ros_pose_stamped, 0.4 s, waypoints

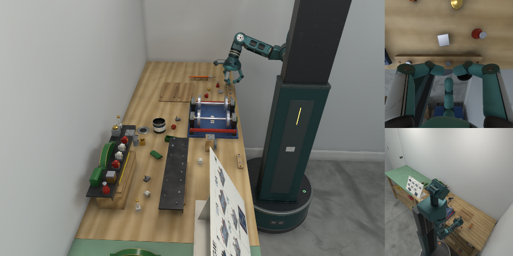R 97 326 60, 0 0 -100, 87 -50 0, 20, tips 0 -19 136, 16 9 137, -16 9 136. Base. Camera -1472 489 854, 81 3 -58, 4 -100 1
pose: {position: {x: 0.0966, y: 0.3258, z: 0.0598}, orientation: {x: 0.865, y: 0.502, z: 0.001, w: 0.001}}
gripper: {position: 0.0203}
thumb: {thumb_x: 0.0000, thumb_y: -0.0185, thumb_z: 0.1365}
index: {index_x: 0.0158, index_y: 0.0091, index_z: 0.1366}
middle: {middle_x: -0.0161, middle_y: 0.0093, middle_z: 0.1364}
base: {forward: 0.0000, left: 0.0000, turn_left: 0.000}

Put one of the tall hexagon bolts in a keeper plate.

pose: {position: {x: 0.0952, y: 0.3268, z: 0.0157}, orientation: {x: 0.884, y: 0.467, z: 0.001, w: 0.002}}
gripper: {position: 0.0207}
thumb: {thumb_x: 0.0000, thumb_y: -0.0184, thumb_z: 0.1357}
index: {index_x: 0.0160, index_y: 0.0092, index_z: 0.1362}
middle: {middle_x: -0.0167, middle_y: 0.0091, middle_z: 0.1366}
base: {forward: -0.0002, left: 0.0000, turn_left: 0.000}
